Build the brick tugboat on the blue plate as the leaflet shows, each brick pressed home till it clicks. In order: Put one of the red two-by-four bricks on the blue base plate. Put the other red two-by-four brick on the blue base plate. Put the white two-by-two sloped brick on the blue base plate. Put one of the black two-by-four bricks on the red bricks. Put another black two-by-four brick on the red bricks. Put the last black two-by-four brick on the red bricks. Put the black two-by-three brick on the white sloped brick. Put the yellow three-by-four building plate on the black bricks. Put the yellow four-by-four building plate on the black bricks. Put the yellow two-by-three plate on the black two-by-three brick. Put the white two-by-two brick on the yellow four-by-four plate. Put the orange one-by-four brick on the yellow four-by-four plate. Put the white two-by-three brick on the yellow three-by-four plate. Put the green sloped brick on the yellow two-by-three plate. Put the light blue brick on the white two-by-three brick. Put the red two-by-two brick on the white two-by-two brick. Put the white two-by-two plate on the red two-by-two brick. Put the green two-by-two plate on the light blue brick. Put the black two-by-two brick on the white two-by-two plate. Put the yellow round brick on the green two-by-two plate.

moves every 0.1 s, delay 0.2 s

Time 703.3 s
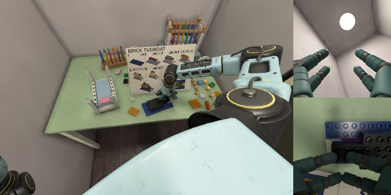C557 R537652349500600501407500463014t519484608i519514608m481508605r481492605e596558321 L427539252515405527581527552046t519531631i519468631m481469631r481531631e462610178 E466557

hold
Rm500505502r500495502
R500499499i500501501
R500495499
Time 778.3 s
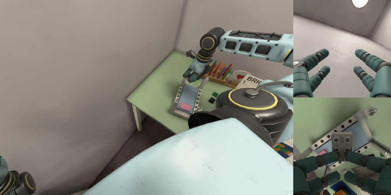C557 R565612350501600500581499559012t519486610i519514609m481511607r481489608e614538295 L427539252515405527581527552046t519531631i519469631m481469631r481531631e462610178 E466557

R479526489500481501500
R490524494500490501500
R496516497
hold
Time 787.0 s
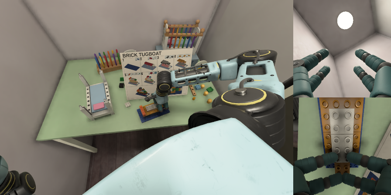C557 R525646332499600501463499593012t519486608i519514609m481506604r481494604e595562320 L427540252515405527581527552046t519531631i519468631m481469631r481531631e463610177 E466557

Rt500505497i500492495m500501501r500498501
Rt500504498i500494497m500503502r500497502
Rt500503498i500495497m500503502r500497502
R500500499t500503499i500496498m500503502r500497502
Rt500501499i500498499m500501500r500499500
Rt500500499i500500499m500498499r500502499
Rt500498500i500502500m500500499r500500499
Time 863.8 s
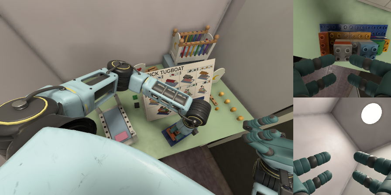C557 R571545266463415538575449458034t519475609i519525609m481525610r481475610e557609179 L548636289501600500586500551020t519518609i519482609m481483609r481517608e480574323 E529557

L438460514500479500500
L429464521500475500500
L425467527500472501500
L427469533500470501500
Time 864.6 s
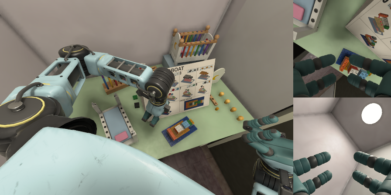C557 R571545266463415538575449458034t519475609i519525609m481525610r481475610e558609179 L513612302502600500553499585019t519518609i519482609m481483609r481517608e442563330 E529557

L450475565500468501500
L456485569500469501500
L463500571500470501500
L470520570500473501500
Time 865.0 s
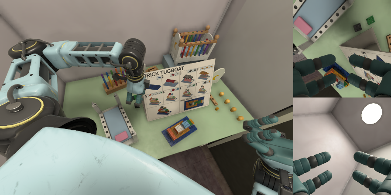C557 R571545266463415538575449458034t519475609i519525609m481525610r481475610e558609179 L493601323501600500517500599019t519518609i519482609m481483609r481517608e415553320 E529557

L477541565500476501500
L483559555501480500500
L488572541502486500500e506514503
L492580526502491500500
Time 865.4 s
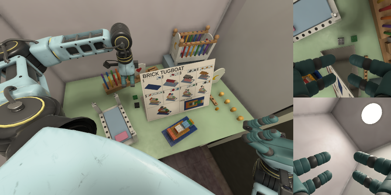C557 R571545266463415538575449458034t519475609i519525609m481525610r481475610e558609179 L484605343500600499490501599019t519518609i519483609m481483609r481517608e413553317 E529557

L495584514
L497582506
L499576501
L499564499
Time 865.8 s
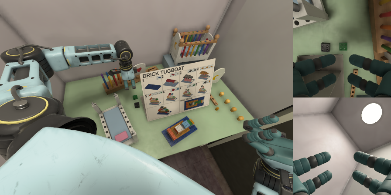C557 R571545266463415538575449458034t519475609i519525609m481525610r481475610e558609179 L481629354500600499477501597019t519518609i519483609m481483609r481517608e415559319 E529557

L499549499
L499533499
L500518499
L500509499
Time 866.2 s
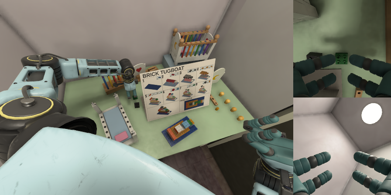C557 R571545266463415538575449458034t519475609i519525609m481525610r481475610e558609179 L481650354500600499476501597019t519518609i519483609m481483609r481517608e420566320 E529557

hold
hold
hold
L500506499500499500500
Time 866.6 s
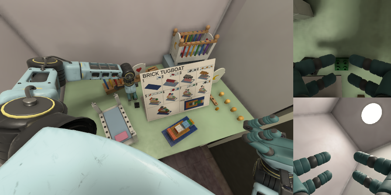C557 R571545266463415538575449458034t519475609i519525609m481525610r481475610e558609179 L481655354500600500477500597019t519518609i519483609m481483609r481517608e421568320 E529557

L500511498
L500516498
L500517499
L500515499
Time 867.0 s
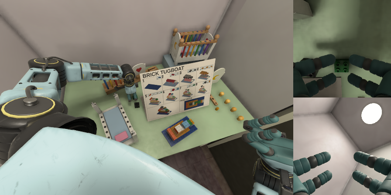C557 R571545266463415538575449458034t519475609i519525609m481525610r481475610e558609179 L481657354500600500476500597019t519518609i519483609m481483609r481517608e421568320 E529557

L500511499
L500507500
L500506500
hold
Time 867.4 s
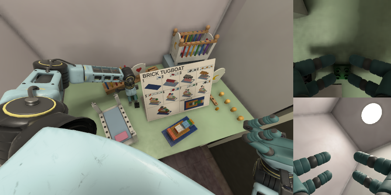C557 R571545266463415538575449458034t519475609i519525609m481525610r481475610e558609179 L481661354500600500476500597019t519518609i519483609m481483609r481517608e423570320 E529557

hold
hold
Lt500495500i500505500m500505500r500496500
hold
Lt500495500r500496500
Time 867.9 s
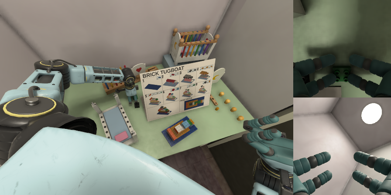C557 R571545266463415538575449458034t519475609i519525609m481525610r481475610e558609179 L481662354500600500476500597019t519518609i519483609m481483609r481517608e423571320 E529557

Lt500496500i500504500m500504500r500496500
Lt500498498i500504497m500505497r500495497
Lt500494494i500510492m500512491r500488491
Lt500492492i500514488m500517486r500483486
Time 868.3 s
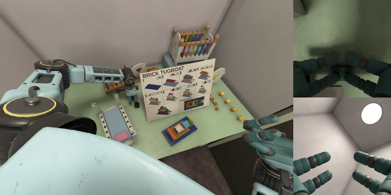C557 R571545266463415538575449458034t519475609i519525609m481525610r481475610e558609179 L481662354500600500476500597008t519512609i519487609m481486609r481514609e423571320 E529557

Lt500494495i500510492m500516487r500484487
Lt500498499i500503498m500514489r500486489
Lt500502501i500498502m500510493r500490493
Lt500505503i500493504m500505496r500495496
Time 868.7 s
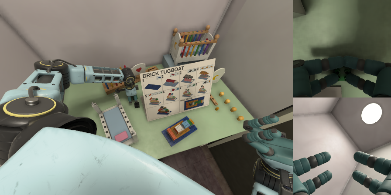C557 R571545266463415538575449458034t519475609i519525609m481525610r481475610e558609179 L481662354500600500476500597000t519507604i519496603m481486609r481514609e423571320 E529557

L500498499t500506503i500492504m500502498r500498498
L500495499t500503502i500495503m500504497r500496497
L500489500t500497498i500503497m500509493r500491493
L500485500t500492494i500512491m500516487r500484487
L499483500t500489491i500516487m500520482r500480482
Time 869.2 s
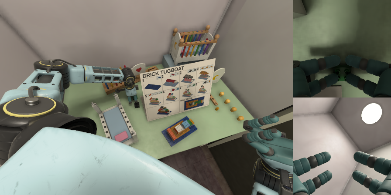C557 R571545266463415538575449458034t519475609i519525609m481525610r481475610e558609179 L481662354500600500476500597007t519513607i519489607m481486609r481514609e423571320 E529557

L500484499t500493495i500511492m500519483r500481483
L500489499t500498498i500503498m500516487r500484487
Lt500501500i500498501m500512491r500488491
Lt500504502i500494504m500508495r500492495
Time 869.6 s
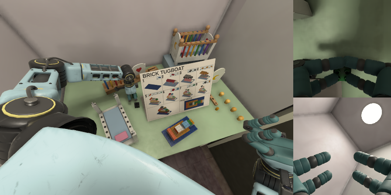C557 R571545266463415538575449458034t519475609i519525609m481525610r481475610e558609179 L481656354500600500476500597000t519507604i519497601m481486609r481514609e421569320 E529557

Lt500506503i500491505m500503498r500497498
Lt500506503i500491505m500502499r500498499
Lt500499500i500499500m500507495r500492495
Lt500493495i500510493m500514489r500486489
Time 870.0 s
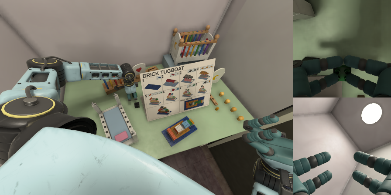C557 R571545266463415538575449458034t519475609i519525609m481525610r481475610e558609179 L481655354500600500476500597003t519511606i519492605m481486609r481514609e421568320 E529557

L500496500t500488490i500517485m500520481r500480481
L500483500t500491493i500513489m500520482r500480482
L500465500t500496496i500506496m500519483r500481483
L500443499t500499499i500501500m500515488r500485488
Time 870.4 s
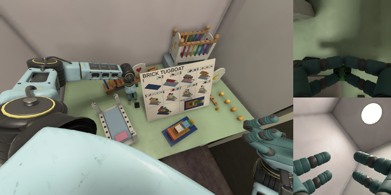C557 R571545266463415538575449458034t519475609i519525609m481525610r481475610e558609179 L481655354500600500476500597000t519507604i519496601m481486609r481514609e421568320 E529557

L500426499t500502501i500497503m500511492r500489492e486472498
L500415499t500505502i500493504m500507495r500493495
L500410498t500507504i500490506m500502499r500498499
L501409497t500503502i500495503m500505497r500495497
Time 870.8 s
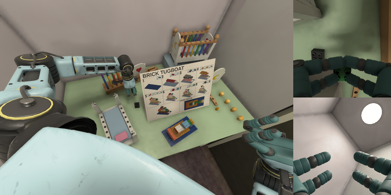C557 R571545266463415538575449458034t519475609i519525609m481525610r481475610e558610179 L481639354501600501476500597000t519508605i519496602m481486609r481514609e417562319 E529557

L504411496499502501500t500496498i500504497m500511492r500488492
L510418492499505501500t500490492i500514489m500518485r500482485
L520431486499510501500t500489491i500515487m500520482r500480482
L535450476499517501500t500494495i500509493m500519482r500481483
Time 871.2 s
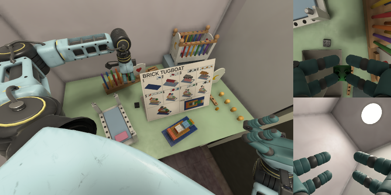C557 R571545266463415538575449458034t519475609i519525609m481525610r481475610e558609179 L482610353501600501476499597006t519512607i519490606m481486609r481514609e414554318 E529557

L549471466500524501500t500497498i500503499m500517486r500483486
L561493458500531500500t500501500i500499501m500513490r500487490e545500525
L568511453500534500500t500504502i500495503m500509494r500491494
L569526451499535500500t500506503i500491505m500504497r500496497
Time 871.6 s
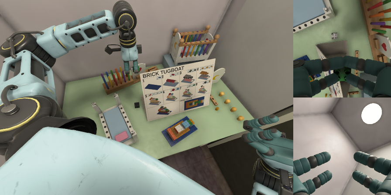C557 R571545266463415538575449458034t519475609i519525609m481525610r481475610e558609179 L491591347500600501492499600000t519507604i519496601m481486609r481514609e420551323 E529557

L569535452499535500500t500506503i500491505m500502498r500498498
L568542452499534499500t500500499i500499500m500508494r500492494
L568545453500534499500t500493494i500510492m500515488r500485488
L567546453500534499500t500488491i500516486m500520482r500480482
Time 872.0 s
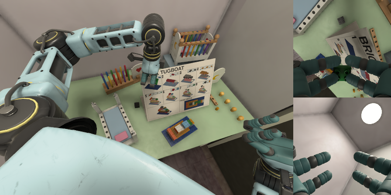C557 R571545266464415538575449458034t519475609i519525609m481525610r481475610e558610179 L513596332499600500530500595007t519513607i519489606m481486609r481514609e438554331 E529557

L566547453500534499500t500491493i500513490
L564548454500533499500t500495496i500506497m500519483r500481483
L560550457500530499500t500498498i500501500m500516487r500484487
L548552465500524499500t500501500i500497502m500512491r500488491
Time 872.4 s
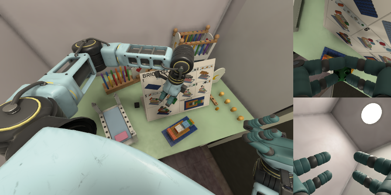C557 R571545266464415538575449458034t519475609i519525609m481525610r481475610e557609179 L535610317499600500563501577000t519507604i519497600m481486609r481514609e461561332 E529557

L535552475500518498500t500504502i500493504m500507495r500493495
L521547485500511498500t500507504i500490507m500502499r500498499
L511537492500506498500i500492505
L504523496t500499499i500501499m500509494r500491494
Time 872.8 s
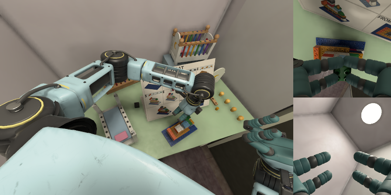C557 R571545266464415538575449458034t519475609i519525609m481525610r481475610e557610179 L552626305498600500583501556000t519509605i519494602m481486609r481514609e479568326 E529557

L501512498500501499500t500491493i500512491m500516487r500484488
Lt500488490i500516486m500520482r500480482
Lt500492493i500512490
Lt500497497i500504498m500518485r500482485
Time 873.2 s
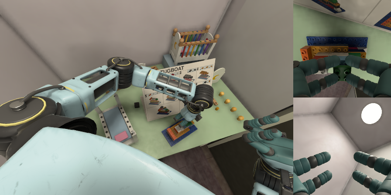C557 R571545266463415538575449458034t519475609i519525609m481525610r481475610e557610179 L555635303499600500586500551002t519510605i519492604m481486609r481514609e482571323 E529557

Lt500500499i500500501m500514489r500486489
L499504499t500503501i500496504m500510493r500490493
L499510499500500499500t500505503i500492506m500505497r500495497
L500512499t500506504i500490506m500502499r500498499
L500510499t500502501i500496502m500506496r500494496
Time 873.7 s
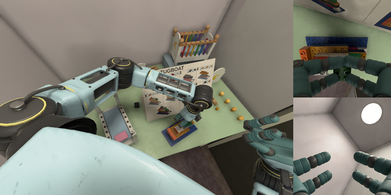C557 R571545266463415538575449458034t519475609i519525609m481525610r481475610e557610179 L555636303500600500586500551000t519509605i519495603m481486609r481514609e482572323 E529557

L500505500t500495496i500506495m500513491r500488491
L499503501t500489491i500515487m500519484r500482484
L499502501t500490492i500515487m500520482r500480482
L500502501t500494495i500508494
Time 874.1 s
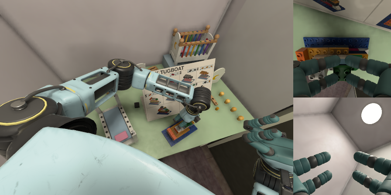C557 R571545266463415538575449458034t519475609i519525609m481525610r481475610e558610179 L555639303500600500586500551002t519510605i519492604m481486609r481514609e482573323 E529557

L501502500t500498498i500502500m500516487r500484487
L501502499t500501500i500498502m500512491r500488491
L501502498t500504502i500494504m500508495r500493495
L499502497t500507504i500490506m500503499r500498499
L498502498
